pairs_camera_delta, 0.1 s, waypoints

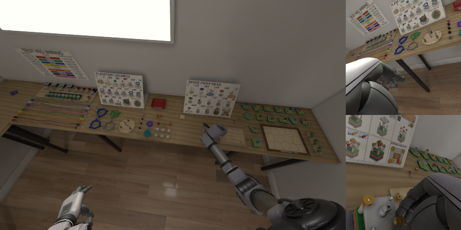R 317 135 925, -1 53 85, 79 -51 33, 10, tips 14 35 124, 22 62 126, 5 59 125, -11 40 61, -27 38 55. L -380 394 567, 0 53 85, 47 75 -47, 96, tips 15 12 123, 26 -105 124, 5 -106 125, -16 -106 122, -40 -102 103. Base. Head -28 58. Camera 961, 0 -53 -85

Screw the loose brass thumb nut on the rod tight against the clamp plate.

R: position x=+0 y=+0 z=-1 rotation rx=-0.1 ry=+10.2 rz=+15.1 grip=-10 thumb thumb_x=+2 thumb_y=+11 thumb_z=-3 index index_x=+0 index_y=-6 index_z=-2 middle middle_x=+0 middle_y=-5 middle_z=-2 ring ring_x=+0 ring_y=+0 ring_z=-2 little little_x=+0 little_y=+0 little_z=-1 | L: position x=+0 y=+0 z=+0 rotation rx=+0.0 ry=+0.1 rz=+0.0 | base forward=+0 left=+0 turn_left=+0.0 | head pan=+0.4 tilt=+0.1
